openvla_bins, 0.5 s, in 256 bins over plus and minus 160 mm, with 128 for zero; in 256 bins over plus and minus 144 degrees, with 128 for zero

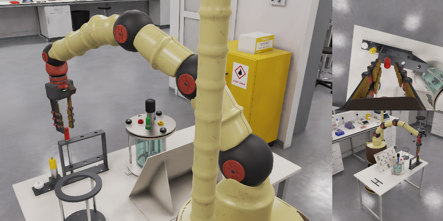R -393 57 1219, 1 92 40, 63 -31 71, 36. Base. Camera 810, 1 -91 -41

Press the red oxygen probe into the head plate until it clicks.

128 145 135 128 128 128 69 128 128 128
